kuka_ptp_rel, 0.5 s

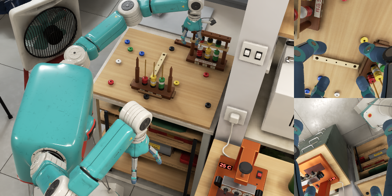R joints 147 78 -95 93 135 -115 -40, 345 -296 1199, 0 0 -100, 0 100 0, 126, tips 0 -73 123, 72 0 123, 0 72 123, -72 0 123. L joints 98 73 -77 54 -81 104 -44, 544 508 995, 0 0 -100, 67 -74 0, 62, tips 0 37 123, 38 0 124, 0 -38 123, -37 0 124. Torso joints 313. Base. Camera 393 -1029 2349, -2 65 -76, 100 6 3

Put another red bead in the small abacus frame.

R: PTP_REL {A1 0.62, A2 0.55, A3 0.22, A4 0.83, A5 0.38, A6 -0.17, A7 0.68}
L: PTP_REL {A1 0.04, A2 1.25, A3 0.24, A4 2.00, A5 0.28, A6 -0.01, A7 0.86}
L: GRIP(61.5)
SET_base({forward 71.6, left -0.1, turn_left 0.15})
